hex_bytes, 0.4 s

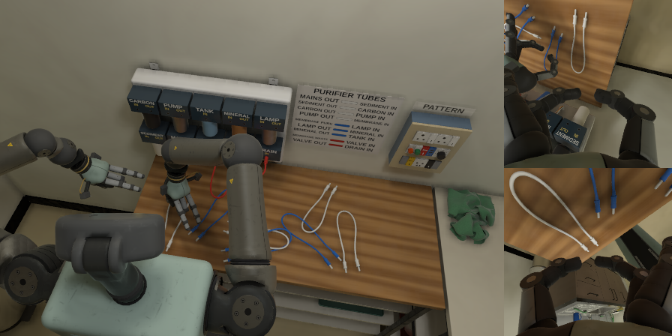R -248 1190 632, -12 95 -28, 67 -13 -73, 17, tips 0 -18 128, 23 103 129, 0 17 130, -23 102 129. L -427 1078 655, 39 92 8, -92 37 15, 17, tips 0 18 129, 23 -102 129, 0 -17 130, -23 -102 129. Base. Camera 1329, 1 83 56, 100 -2 0

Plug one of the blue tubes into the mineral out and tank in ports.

A8E917ADA7898AF54BDC3800800800800800800800800800800800800800800800800800800DC1800800800800800800800800800800800800800800800
